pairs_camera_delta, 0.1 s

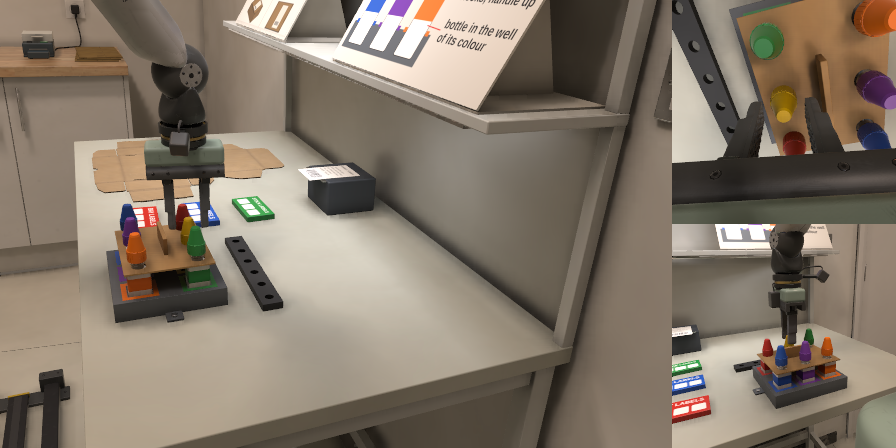R -227 -7 904, -5 92 39, -96 6 -26, 37. Base. Camera 465, 5 -92 -39

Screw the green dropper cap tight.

position x=+1 y=-14 z=-7 rotation rx=+1.4 ry=-26.1 rz=-11.1
